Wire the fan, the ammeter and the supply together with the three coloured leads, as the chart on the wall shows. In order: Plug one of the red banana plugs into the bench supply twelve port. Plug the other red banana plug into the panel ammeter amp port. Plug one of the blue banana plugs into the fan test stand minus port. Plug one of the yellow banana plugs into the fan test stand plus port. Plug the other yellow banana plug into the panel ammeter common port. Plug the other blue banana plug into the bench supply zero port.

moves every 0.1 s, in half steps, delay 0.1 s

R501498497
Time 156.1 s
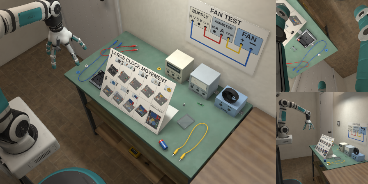C551 R402725487500600500431500573158t500410647i585472647m553573647r447573647l415472647e369631396

Ri502499499l498499499
Ri510497495l490497495
Ri519494489l481494489
Ri518494489l482494489
Ri516495489l484495489
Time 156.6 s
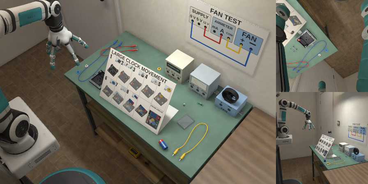C551 R402725487500600500431500573158t500410647i601467638m553573647r447573647l399467638e369631396

Ri512496491l488496491
hold
hold
R501500497
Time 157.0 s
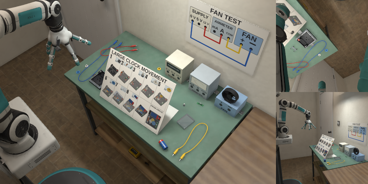C551 R402725487500600500431500573158t500410647i612463629m553573647r447573647l388463629e369631396

R504504507500508500500
R509512518500516500500t500502500m499499500r501499500
R518522535500530500500t500505500m497496500r503496500
R526532550500542500500t500508500m495493500r505493500
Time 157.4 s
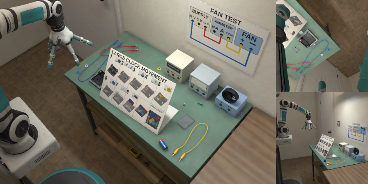C551 R404728492500600499441500581158t500412647i613463629m551571647r449571647l387463629e371632401

R532542567500554500500t500510500m494492500r506492500
R536546578502564499500t500510500m494492500r506492500
R538550582502568499500t500508500m494492500r506492500
R540550581502568499500t500506500m494491500r506491500
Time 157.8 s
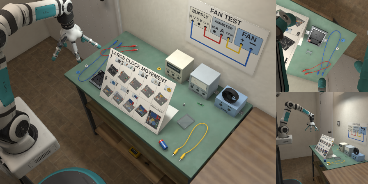C551 R411738508500600499481501598134t500425647i613463629m544561647r456561647l387463629e377638420

R539552579502568499500t500505500m494491500r506491500
R538556577502568499500t500506500m494491500r506491500
R532562571504566498500t500507500m494491500r506491500
R530570566504566498500t500508500m493491500r507491500
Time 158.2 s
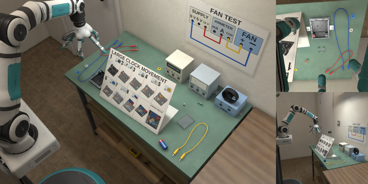C551 R419750525500600499531501595112t500432647i613463629m537550647r463550647l387463629e385649437

R528576558503564501500t500508500m493491500r507491500
R525582552503564501500t500508500m493491500r507491500
R524586551502564499500t500508500m493491499r507491499
R522588552502562499500t500508500m493490495r507491495
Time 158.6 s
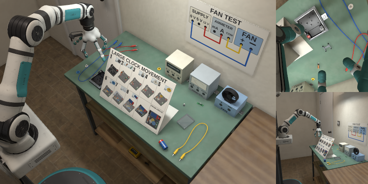C551 R424768538499600499572501570087t500443647i613463629m528539647r472539647l387463629e390663451

R523588549502562499500t500509500m493490491r507490491
R522586547504562498500t500510500m494491489r506491489
R520576544504556498500t500511497m494492490r506492490
R517562536502546499500t500511493m494492494r506492494
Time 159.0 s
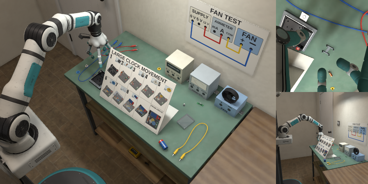C551 R429787548500600499595501532059t500455646i613463629m520527635r480527635l387463629e395681462

R513542525502532499500t500511489m498497497r503497497
R507526514502520499500t500510489m498497499r502497499
R503510505502510499500t500510493m498497500r502497500
R500502500t500509496
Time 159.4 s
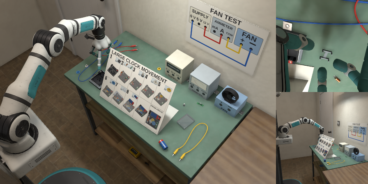C551 R431794552500600500599500515042t500469634i613463629m516522632r484522632l387463629e396690465

Rt500500501i499500501m498497498r502497498l501500501
Rt500495501i500500499m499499500r501499500l500500499
Rt500498499
Rt500504499
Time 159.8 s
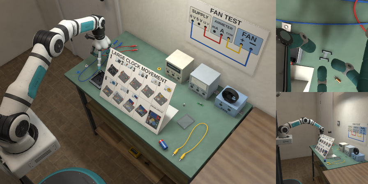C551 R431794553500600500599500515039t500469634i611464631m515520632r485520632l389464631e396690465

R500496496t500504499
R500494496t500503500i503499497l497499497
Rt500503499m499498499r501498499
Rt500508496i501500499m496494496r504494496l499500499
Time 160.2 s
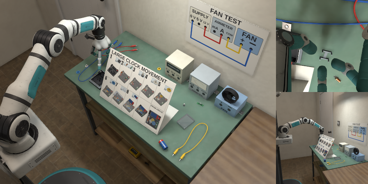C551 R431793552500600500599500515035t500473633i609464633m515520633r486520633l391464633e396689465

Rt500502500i504499496m500501500r499500500l496499496
Rt500499501i504499496m501502501r499502501l496499496
Ri504499496r498503502l496499496 B502500500
B508499500
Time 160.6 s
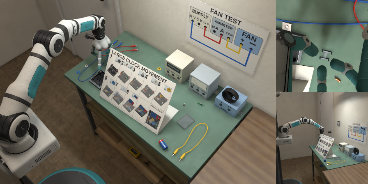C551 R431793552500600500599500515033t500475632i609465633m514520632r486520632l391465633e396689465

B517498501
B525497502
Rl494498494 B533496502
B539496502
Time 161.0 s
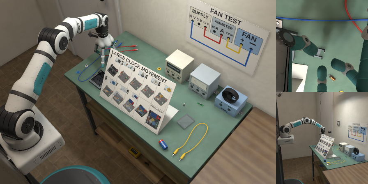C551 R438793559500600500599500516034t500475632i608465633m514520632r486520632l392465633e404690471

B543495503
Rl496499496 B545495503
B546495503
Rl496499496 B546495503
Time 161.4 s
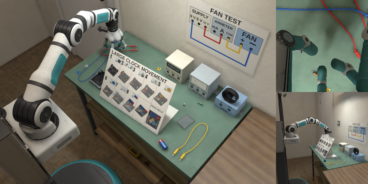C551 R452794571500600500599500516034t500475632i608465633m514520632r486520632l390464632e418689483

B543495503
B539496502
B532497501
B525497501
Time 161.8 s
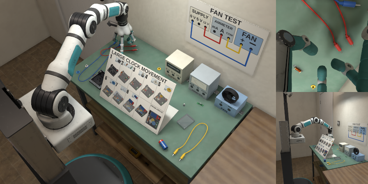C551 R464794582500600500599500517034t500475632i608465633m514520632r486520632l389464631e431689494

B516498501
B508499501
hold
hold
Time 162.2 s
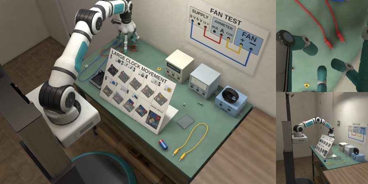C551 R467793585500600500598500517034t500475632i608465633m514520632r486520632l389464631e434689497

hold
hold
hold
hold
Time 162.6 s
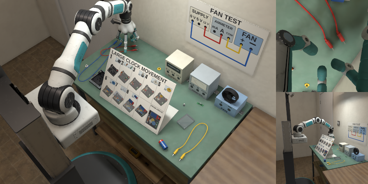C551 R467794585500600500598500517034t500475632i608465633m514520632r486520632l389464631e434689497

hold
R499512498500502500500
R499528498500504500500
R497552499500506500500
R496568502502510499500
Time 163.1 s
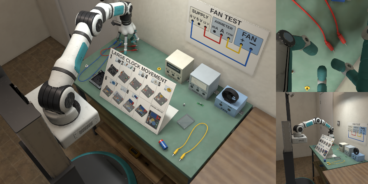C551 R467800585500600500599500515034t500475632i608465633m514520632r486520632l389464631e435693498

R496578502502510499500
R496572502500508500500
R498556501500506500500
R499538498
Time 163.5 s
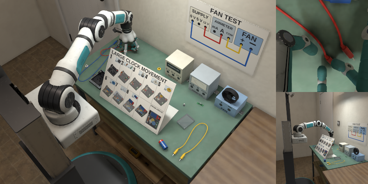C551 R466816586500600499600500508034t500475632i608465633m514520632r486520632l389464631e435705501

R501522497
R500516496
R501510497i504499497
R501510497
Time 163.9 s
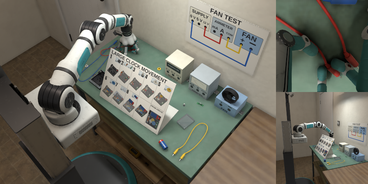C551 R466818586500600500600500508034t500475631i609465633m514520632r486520632l389464631e435707501

R501510497t500500502i504498496
Ri503499497
hold
Ri501500499m501500501
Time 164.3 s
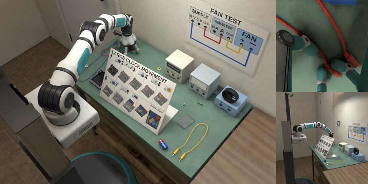C551 R466818586500600500600500508033t500475631i613463629m514520632r485520632l389464631e435708501

Rt500500503r500501501
hold
R500504496t500499503
Rt500498501m499497500r502498500l498499498
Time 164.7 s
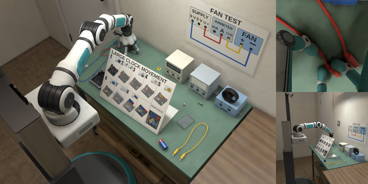C551 R466818586500600500600500508034t500476632i613463629m515520633r486520633l389464631e435708501

R501504497m497496500r503496500
Rm497496500
Rm497496500r503496500
Rm497496500r503496500
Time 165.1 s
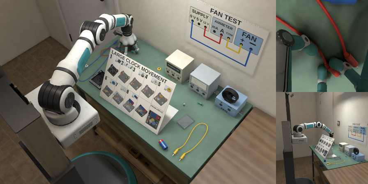C551 R466818586500600500600500508028t500474631i613463629m512516632r488516632l389464631e435708501

Rm497496500r503496500
Rm497496500r503496500
Rm497496500r499501500
Rm496496500
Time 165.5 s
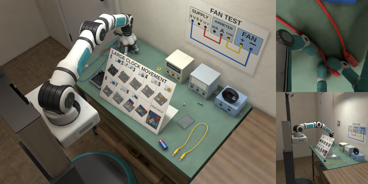C551 R466818586500600500600500508023t500474632i613463629m510512633r490513633l389464631e435708501

Rt500500501m498498500r501500500
Rt500502500i498500502m499499499r503497499l499500499
Rt500504499i494502505m499499498r504496498l503501502
R498500496l505502504
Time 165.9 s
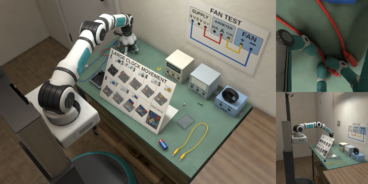C551 R466818586500600500600500508021t500475632i611464631m509511633r490513633l390465632e435708501

R498494496i494502505m498498498r503497498l505502504
R498486496i494502505r503497498l504501504
R498480496t500501500i494502505m497499499
R499470498i494502504r503498499
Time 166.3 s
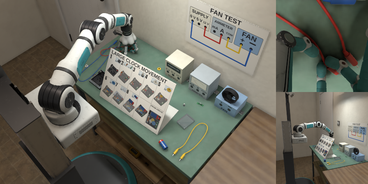C551 R466816586500600499600500508017t500478631i604466637m509509632r490511632l397467638e435706501

R501464497t500500501
R500460496
R500456496
R499464498t500501500i501500500
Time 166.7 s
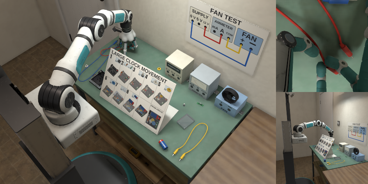C551 R466808586500600500600500508017t500478632i600468639m509508632r491511632l397466637e435699500

R499482498
hold
Rr503498499
Ri501499499
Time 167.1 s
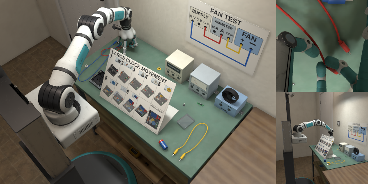C551 R466807586500600500600500508016t500479632i601468639m509508632r491511632l397466637e434699500

R503494494
R508490489500498500500
R517484485502496499500
R523476479502494499500i499500500
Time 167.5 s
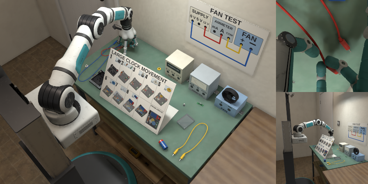C551 R468805585500600500600500510016t500479632i602467638m509508632r491510633l397466637e435696499

R532468470500494500500
R543460462500492500500
R552454453499490498500
R557446445499486498500
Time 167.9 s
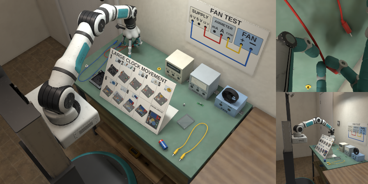C551 R478796576501600500599499517016t500479632i601467638m509508632r491510633l397466637e439687494

R559444436499484498500
R561444427501486497500
R559446422501486497500
R554448418499484498500m496499499
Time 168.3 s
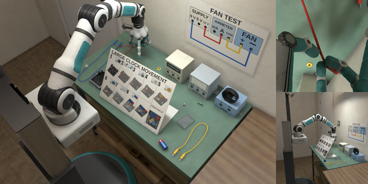C551 R489786563502600501596497526016t500479632i601467638m509508632r491510633l397466637e443674485

R551454412499484498500t500501499i499501501r503498498l501500500
R550462409499486498500i497501502l502501501
R548470405499486498500t500502499i496502503m496499498r504497497l504501502
R544478403499484498500i495502503r504498498l506502504
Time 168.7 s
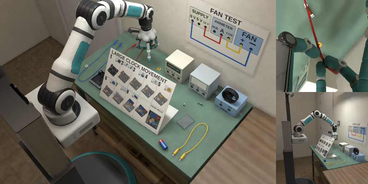C551 R500778545504600502593496537014t500480631i599468640m509507632r490510633l399467638e446662473

R544488403499484498500i496502503r504498498l506502504
R544498403499486498500i497501502r504498498l505502503
R544510403499486498500i498501501m496499499l504501502
R543524405502484499500i498500501
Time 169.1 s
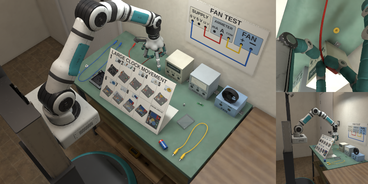C551 R510778524505600502588495548013t500481630i595470642m509507632r491509633l405469642e449656463

R542538413502484499500
R542548420501486497500t500501500m496499498
R538556431501488497500r505498498
R532560440501488497500
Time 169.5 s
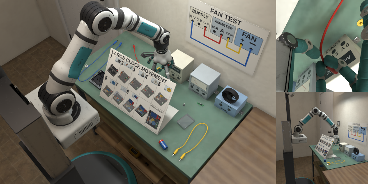C551 R519788508505600504582493557012t500482630i594469643m508506632r491509633l406469643e455658458

R526564455502490495500
R522566468502492495500m495499498
R518554482502494495500
R509526491
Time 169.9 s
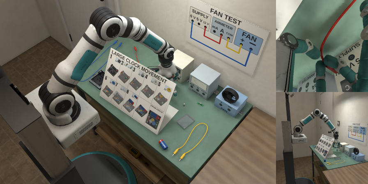C551 R524801501508600506578490562011t500482630i593469643m509506632r491508633l406469643e462664458

Rt500501500r505498497
hold
R499498498
hold
Rr505498498
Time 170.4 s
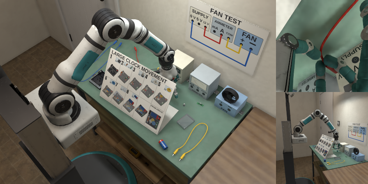C551 R525802501508599506578490562010t500483630i593469643m508506632r491508633l406469643e463664458

Rt500499501i502500499m496500499r504499498l498500499
R500502500i504499497l496499498
R503510501502498499500i506498497r504499498l494498497
R507520501504494498500i505498497l495498497
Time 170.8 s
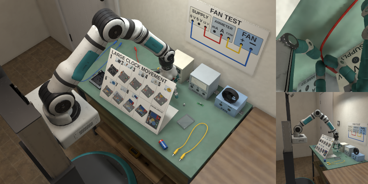C551 R525803501509599507577489562011t500482631i597468641m509506632r491508633l403468641e463665458

R511530499504492498500i503499498
R512530501503494496500r505498498l499500499
R508522503503496496500t500501500i499500500m495499498l501500500
R503512501i498501502r505498497l503501502
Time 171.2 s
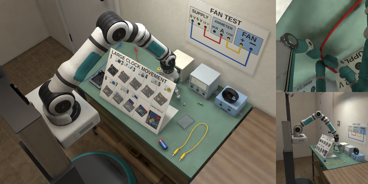C551 R527809502510599509574487566011t500482631i599468639m509505633r491508633l401468639e466669459

R501504497i497501502r505498497l503501502
Ri499500501m495500499r505498498l501500501
Ri501500499l498500499
Ri503499498l497499498
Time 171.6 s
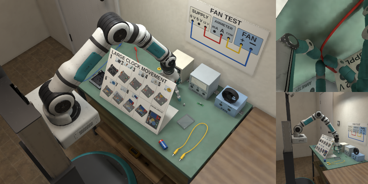C551 R528810501510599509574486566010t500483631i598468640m508505633r491508634l402468640e466670459

Rl497499498
R497498499i502499498
hold
Ri501500499l499500499
hold
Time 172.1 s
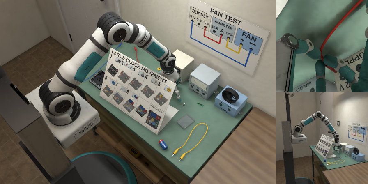C551 R527810502510599509574486566010t500483631i602467638m508505633r491508634l399467638e466670459

Ri501500500
hold
R500500500
R503498501
R505496504498500501500
R508496507
R511496508499500503500
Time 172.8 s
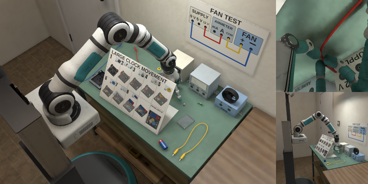C551 R528810502510599508574487566010t500483631i602467638m508505633r491508634l399467638e467671460

R510496506
R508496507
R505498506
R505498504503500496500
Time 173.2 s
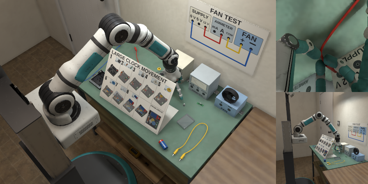C551 R530810504509599508574488566010t500483631i602467638m508505633r491508634l399467638e467672461

R505498504507500492500
R505498504511500487500m495500498
R506498503511500487500m495500498
R507498505511500487500
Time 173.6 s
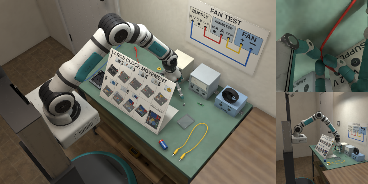C551 R531810505515598514573480565009t500483631i602467638m508504633r491506634l399467638e467671460

R508496507510500488500
R507496505506500490500t500501500i499500501r506500498l501500501
Rt500502499i497501502r506500498l502501502
Rm495501499l504501503
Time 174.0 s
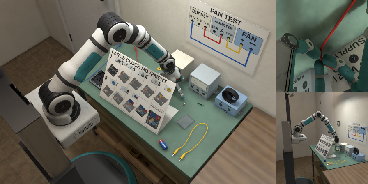C551 R532810506522596519572472564008t500483631i601467639m508502632r491505633l399467638e466670459

R503498501502500499500i497501502l505501503
Rt500502499i497501502l504501502
Ri496501502l503501502
Rt500504498i498501501m494500498r508498496l501500500
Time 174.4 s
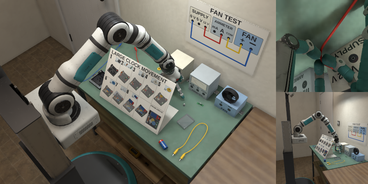C551 R533810506522596519572471563007t500484631i597468641m508502631r491504633l404469642e466670459

R501496502504500498500t500508494m491496494r511494492l499500500
R502496504504500495500t500513490i499500500m488492489r514490487l501500500
R504498503505500493500t500513490i497501502m487492489l503501502
R505498504505500493500i496501502m488492489
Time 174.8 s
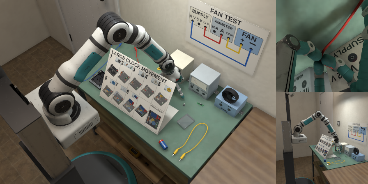C551 R533810507524595521571468563004t500486630i595469642m507500630r490502632l405469642e466669459

R507496505504500495500t500512491i496501502r515491488l504502502
R509494509
R513494511i497501501l503501501
R516494514t500513491r516492487
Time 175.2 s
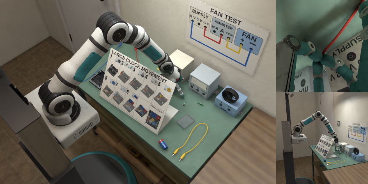C551 R533810508526594523570465562004t500487630i591470644m506499630r489500632l409471644e466669459

R518494513m488493490
R519494515
R520494517t500513490m488493490
R522494516t500513491m489494491r515494489
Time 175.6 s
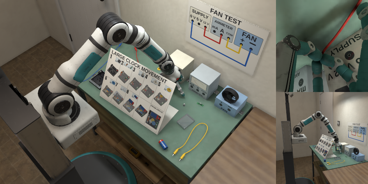C551 R534809509526594524570465562005t500486631i589471645m506498631r489499632l410471645e466670460

R522494516t500511492i502499499m490496493r514496491l499500499
Rt500509494i504499498m491498495r513499493l497499498
R521494514500502500500t500506496i506498497m492500497r511501495l494498497
Rt500504498i508498496m494503499r510503498l492497496
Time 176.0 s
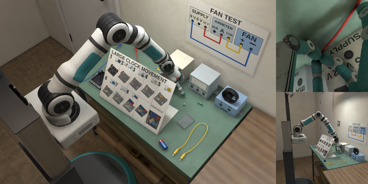C551 R534809509527593524569464563006t500484632i591470644m506497631r489498632l409470644e466670460

Rt500503499i509497495m495504500r509504499l491497495
Rt500504498i509497495l492497495
Ri507498495l493498496
Ri505498497l495498497
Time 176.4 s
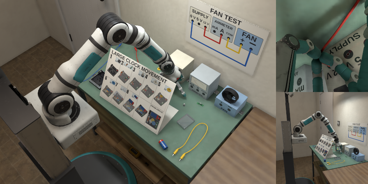C551 R534809509527593525569463563007t500483633i602467638m506496632r490498631l399467638e466670460

R517496511i503499498l497499498
R514496509
R508498503i503499497l498500498
R500498496l499500499
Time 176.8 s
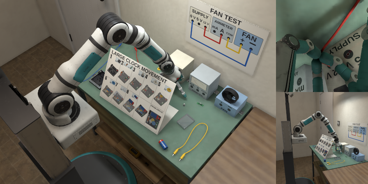C551 R534809509527593525569463563007t500483633i605466636m506496632r490498631l395466636e466670459

R494500489
R490502485
R488504486t500502499i502499498m498502499r503501498l499500499
R490502489t500496501i506498495m501506499r500505499l497499497
